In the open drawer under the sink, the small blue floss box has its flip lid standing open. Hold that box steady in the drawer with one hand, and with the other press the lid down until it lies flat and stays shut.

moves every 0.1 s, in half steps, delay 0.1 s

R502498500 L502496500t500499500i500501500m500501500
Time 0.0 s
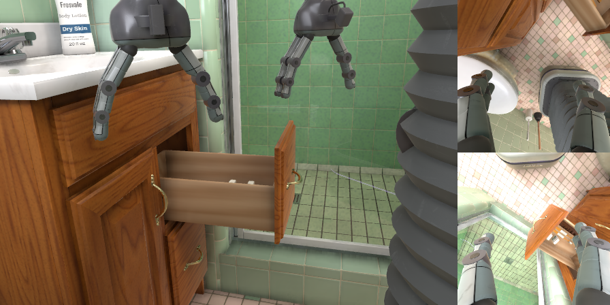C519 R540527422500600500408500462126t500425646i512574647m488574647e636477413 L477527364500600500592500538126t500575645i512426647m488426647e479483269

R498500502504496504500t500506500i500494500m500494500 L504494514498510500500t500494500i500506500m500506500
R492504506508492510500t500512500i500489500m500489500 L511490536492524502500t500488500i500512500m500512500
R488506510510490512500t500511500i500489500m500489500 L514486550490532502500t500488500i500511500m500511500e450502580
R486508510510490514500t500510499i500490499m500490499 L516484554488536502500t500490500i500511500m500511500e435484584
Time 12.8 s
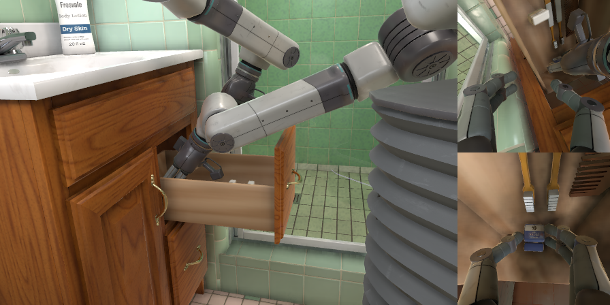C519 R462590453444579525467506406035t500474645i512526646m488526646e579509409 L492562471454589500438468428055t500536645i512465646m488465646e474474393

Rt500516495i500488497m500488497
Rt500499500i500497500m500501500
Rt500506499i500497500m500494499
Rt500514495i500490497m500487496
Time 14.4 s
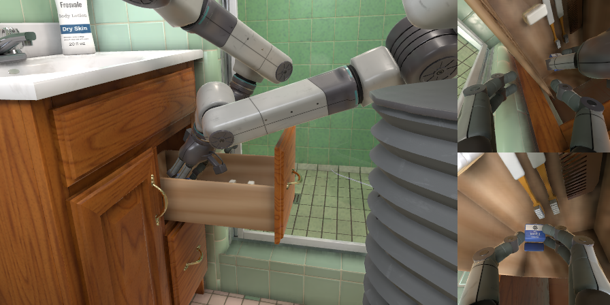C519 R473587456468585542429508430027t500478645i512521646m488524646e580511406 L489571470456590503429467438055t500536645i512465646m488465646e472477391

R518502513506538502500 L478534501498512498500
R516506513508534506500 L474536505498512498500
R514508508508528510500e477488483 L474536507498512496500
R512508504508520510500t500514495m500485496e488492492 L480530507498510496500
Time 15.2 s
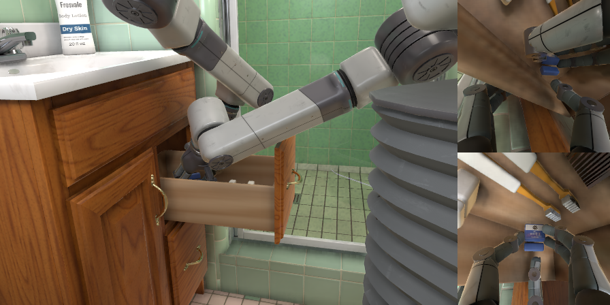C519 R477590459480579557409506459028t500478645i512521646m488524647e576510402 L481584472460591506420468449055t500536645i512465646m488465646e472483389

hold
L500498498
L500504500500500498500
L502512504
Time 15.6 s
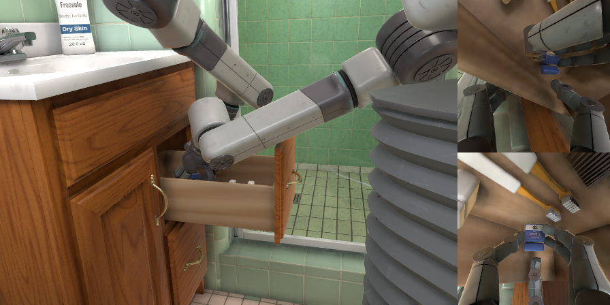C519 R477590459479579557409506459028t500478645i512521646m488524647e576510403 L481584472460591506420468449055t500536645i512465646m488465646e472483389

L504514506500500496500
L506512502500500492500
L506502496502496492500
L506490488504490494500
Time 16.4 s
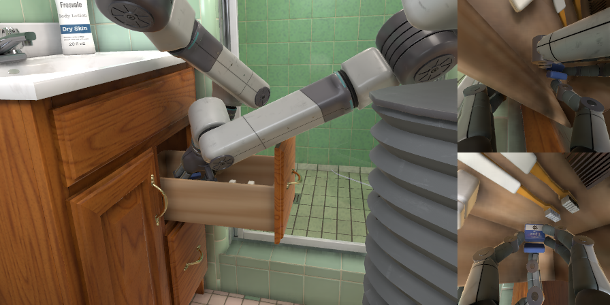C519 R477590459479579557409506459028t500478645i512521646m488524647e576510402 L483585470468595505422477442055t500537645i512465646m488465646e469483388

Rt500513496 L507490484504482490500
L507494484504482490500
L506502488
L504510492502496496500
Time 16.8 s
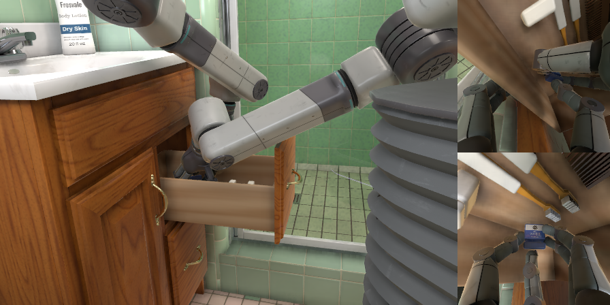C519 R477590459479579557409506459028t500478645i512521646m488523647e576510402 L484584467474597504429484432055t500537645i512465646m488465646e466483385

L504516496t500499500
Rt500513496i500489496m500488496 L502522496
L500528494t500497501
Rt500512496 L498532494
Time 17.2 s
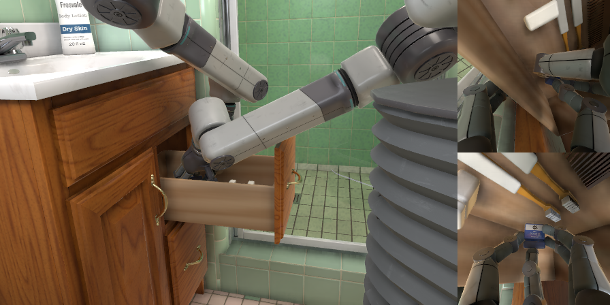C519 R477590459479579557409506459028t500477645i512521646m488523647e576509402 L485584467474597504429484431058t500540645i512465646m488465646e467483385

Lt500495501
L496524496t500493501
L496514496
L496502496504502494500t500491501
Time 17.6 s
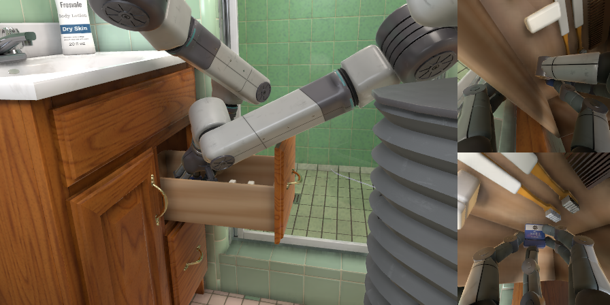C519 R477590459479579557409506459028t500478645i512521646m488524647e575509402 L485585467473596502430482431059t500541645i512465646m488465646e469484386

L496490498t500491501
L496482502t500492501
L498478506
Rt500514495i500489496m500488496 L500480506t500501500
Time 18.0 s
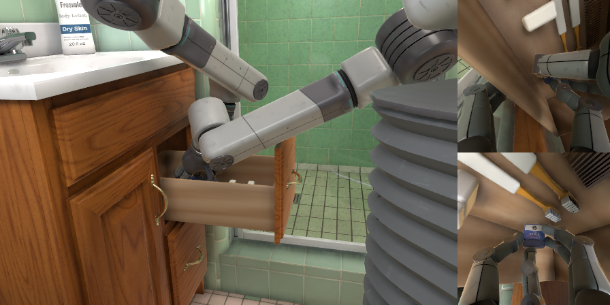C519 R477590459479579557409506459028t500477645i512521646m488523646e576510402 L484584467474597503429484431052t500533646i512465646m488465646e466483385

L500488502t500504499
Lt500505499
hold
Rt500515495i500488496m500487496
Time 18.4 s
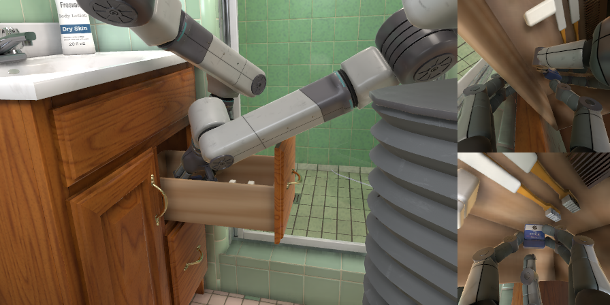C519 R477590459479579557409506459028t500477645i512521646m488523646e576510402 L484582468475597504429485431054t500535645i512465646m488465646e465482385

R504494498 L502496498
R506490496496496500500 L508486500e510494510
R506484494492492498500 L514476504500502502500e510490512
R504478492488484498500 L520464507e512488514
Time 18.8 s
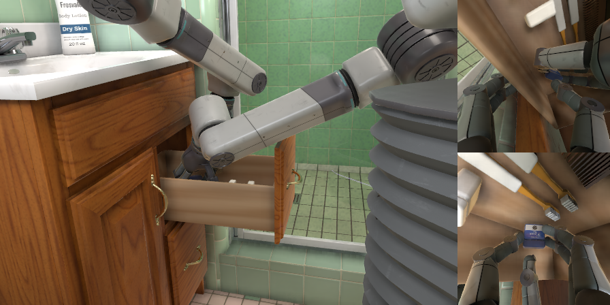C519 R478589459478581554410505456028t500477645i512521646m488523646e579510405 L485579469475597505429485432055t500537645i512465646m488465646e465480386

R498476488488476498500 L524460505498502502500e512488514
R492478488490472498500 L524456507498504502500
R486484486494468500500 L524458505498504502500
R482490489498464502500 L522460503498502502500
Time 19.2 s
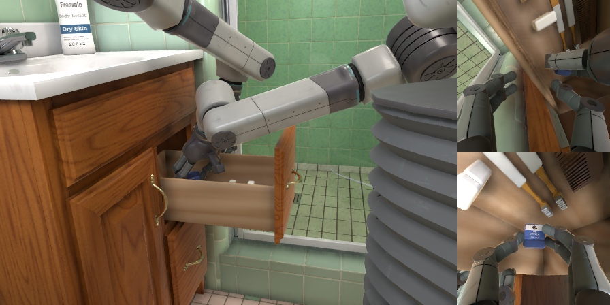C519 R476585456470585544419503441028t500477645i512521646m488523646e583511409 L490572470474596504427483433055t500537645i512465646m488465646e466477387

R482496489500464504500 L518464503498502502500
R480500491502466504500 L514468502498502502500
R478502491504466504500 L514472502498502502500
R480504493504466504500 L512472502500502502500
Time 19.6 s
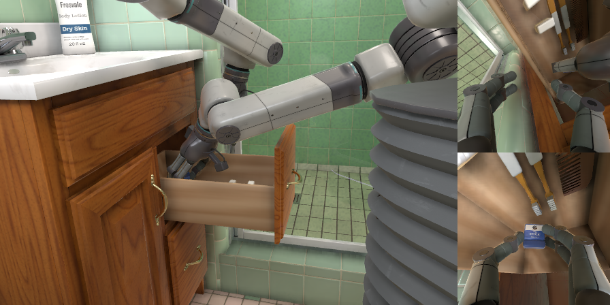C519 R470585454457583534440502420028t500477645i512521646m488523646e586511413 L493565471472596503427481435055t500537645i512465646m488465646e467474389

R482506493506464506500 L510472500500502500500
R482508495506466506500 L506474498500502500500
R484512497506466504500 L508476498
R486510498506468504500 L506478498500502502500
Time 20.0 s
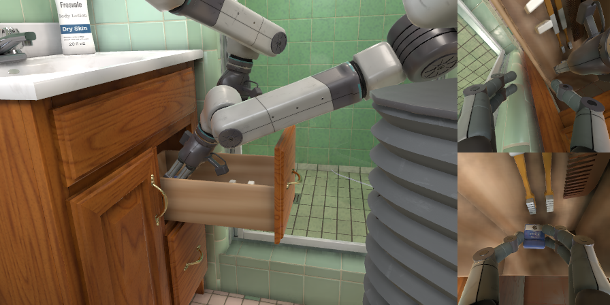C519 R465588453447581526460504408028t500477645i512521646m488523646e585510413 L495560471472596504426481436055t500537645i512465646m488465646e466472389

R490510500504472502500 L504480498
R496504500502482502500 L502486498500502500500
L502494498
Le508498508
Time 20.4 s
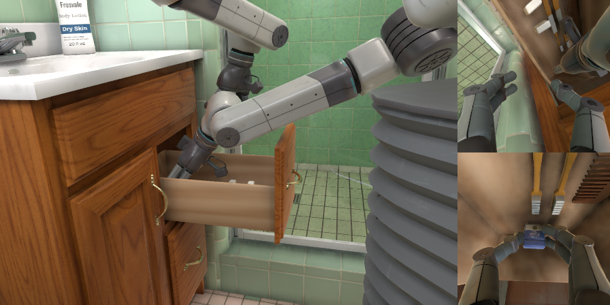C519 R463590453442579519476506403028t500477645i512521646m488523646e582508413 L495557471472596504425481437055t500537645i512465646m488465646e465470389

hold
hold
Rt500511497i500491497m500490498
Rt500504499i500497499m500497499
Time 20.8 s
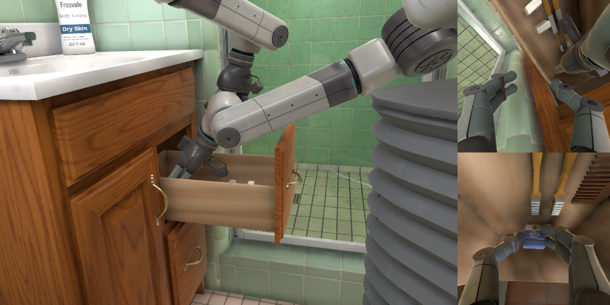C519 R463590453442579519476506403028t500477645i512521646m488523646e583508413 L495557471472596504425481437055t500537645i512465646m488465646e465469389

Rt500499500i500501500m500501500
Rt500499500i500502500m500501500
Rt500498500i500502500m500501500
Rt500498500i500503500m500502500
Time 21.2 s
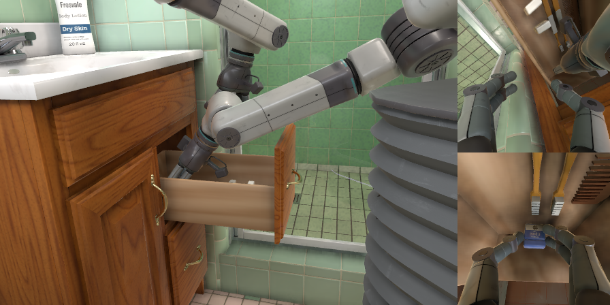C519 R463590453442579519476506403031t500476645i512522646m488525647e583508413 L495557471472596504425481437055t500537645i512465646m488465646e465469389

Rt500494500i500506500m500506500
Rt500493500i500508501m500507500
Rt500494500m500505500
hold
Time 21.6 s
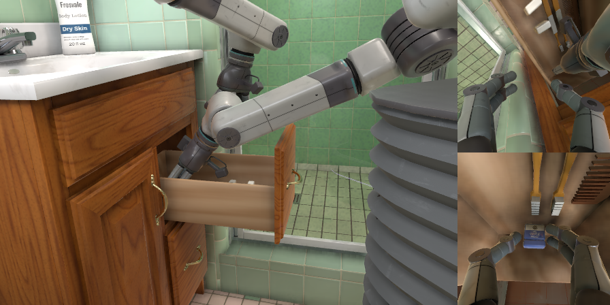C519 R463590453442579519476506403043t500470645i512528646m488531647e583508413 L495557471472596504425481437055t500537645i512465646m488465646e465469389

Ri500502500
hold
Ri500501500
hold
R504494498
R508488496
R514478494502502498500
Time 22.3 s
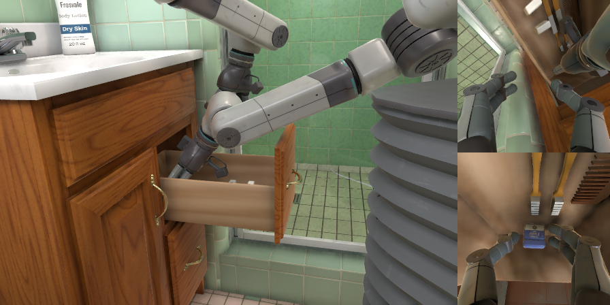C519 R464589453442579519476506403047t500468645i512531647m488532647e584508414 L495557471472596504425481437055t500537645i512465646m488465646e465469389

R522468489
R528460485502502498500
R536454485502502498500
R541446481502504500500e555504536
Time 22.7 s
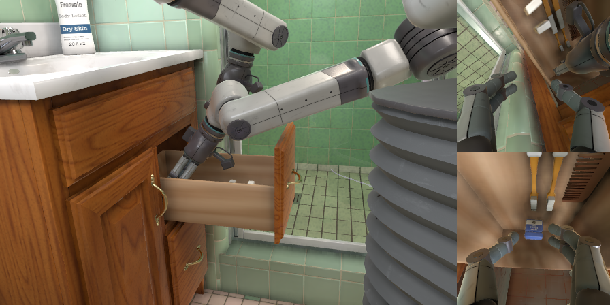C519 R468583451444580521474508404047t500468645i512531647m488532647e591510419 L495557471472596504425481437055t500537645i512465646m488465646e465469389

R543446477502504500500
R541450475504502500500
R535458477502502500500
R527468481
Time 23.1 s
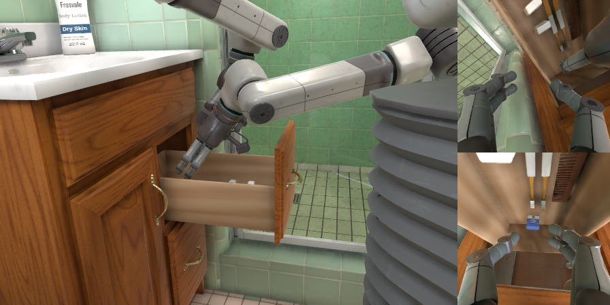C519 R477573446444579524472510404047t500468645i512531647m488532647e603511425 L495557471472596504425481437055t500537645i512465646m488465646e465469389

R516480489
R506492496
hold
R500496500502500500500
hold
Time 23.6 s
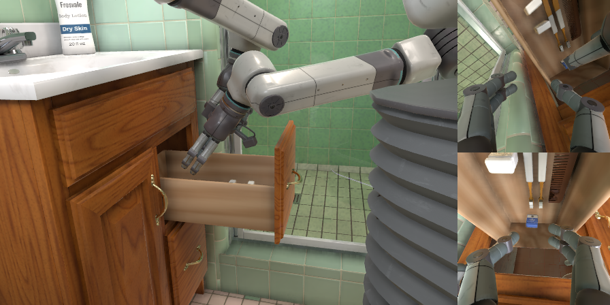C519 R480570444444579524472509405047t500468645i512531647m488532647e607511427 L495557471472596504425481437055t500537645i512465646m488465646e465470389

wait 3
R500498498
R498498500
hold
hold
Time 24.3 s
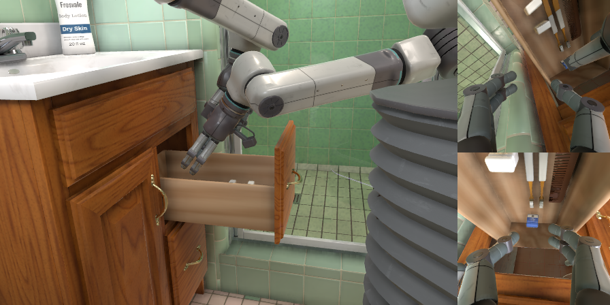C519 R479570445444579525472510405047t500468645i512531647m488532647e607511427 L495557471472596504425481437055t500537645i512465646m488465646e465469389

R502498498
hold
hold
hold
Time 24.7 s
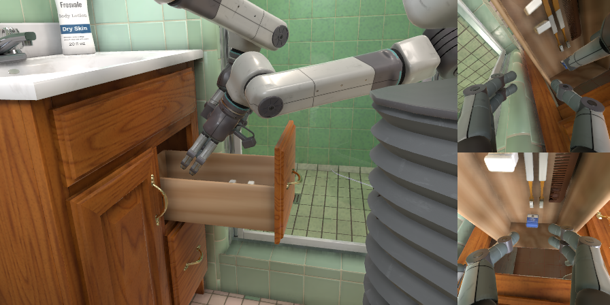C519 R479570445444579525472510405047t500468645i512531647m488532647e607511427 L495557471472596504425481437055t500537645i512465646m488465646e465470389

hold
hold
hold
hold
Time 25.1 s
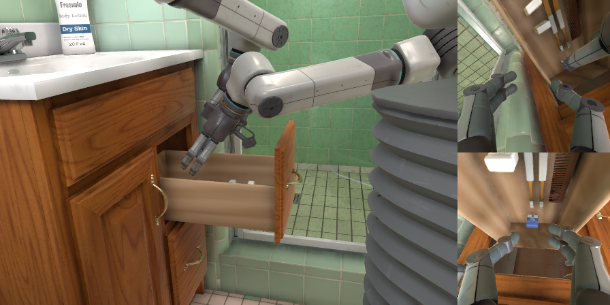C519 R479570445444579525472510405047t500468645i512531647m488532647e607511427 L495557471472596504425481437055t500537645i512465646m488465646e465469389

done
